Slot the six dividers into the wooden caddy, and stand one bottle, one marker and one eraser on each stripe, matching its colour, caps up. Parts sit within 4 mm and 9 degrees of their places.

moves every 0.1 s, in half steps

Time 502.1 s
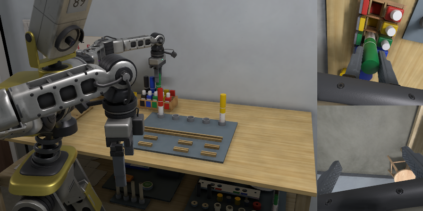C523 R480605406500600500505500600110e416563375 L495645670499600500463500407026e435590629

L500526500
L500518500
L500512500
hold
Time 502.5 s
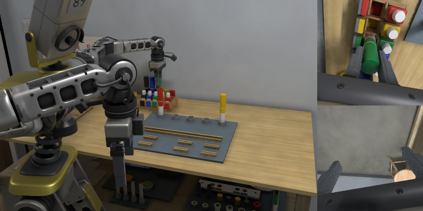C523 R480605406500600500505500600110e416563375 L495649670499600500463500407026e435590629

hold
hold
L500500500500500500510
L500500500500500500508
hold
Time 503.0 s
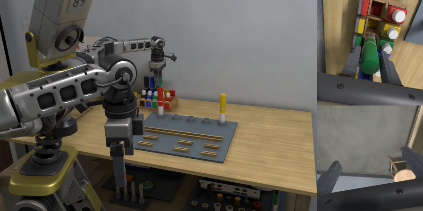C523 R480605406500600500505500600110e416563375 L495649670499600500463500407034e435590629

hold
hold
hold
hold
